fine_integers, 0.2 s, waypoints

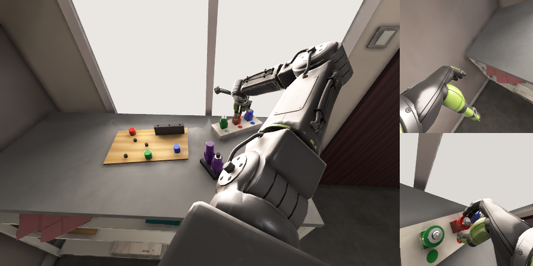R 204 -777 88, -3 -3 -100, 8 -100 3, 45, tips 15 17 124, 24 76 126, 6 77 126, -10 40 62, -22 39 55. L 579 112 232, 0 0 -100, -100 0 0, 96, tips 15 12 123, 21 -106 124, 4 -106 125, -13 -107 122, -28 -104 102. Base. Head -63 41. Camera 59 -77 571, 35 -67 -66, -89 -46 0
20377,-77732,8846,31118,1188,-498,4490,1476,1683,12430,2369,7640,12563,622,7708,12576,-994,4019,6181,-2165,3939,5546,57897,11156,23185,22222,-22199,-29,9600,1502,1196,12309,2111,-10564,12424,402,-10617,12530,-1256,-10691,12154,-2815,-10435,10223,0,0,0,-10913,7196

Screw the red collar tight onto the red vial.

20425,-77687,8765,30523,6216,-289,4413,1455,1717,12430,2364,7610,12560,619,7727,12576,-994,4018,6376,-2101,3869,5773,57959,11071,23151,22219,-22204,-53,9600,1501,1196,12309,2112,-10564,12424,402,-10617,12530,-1257,-10692,12153,-2816,-10435,10223,-3,4,-1,-10899,7195
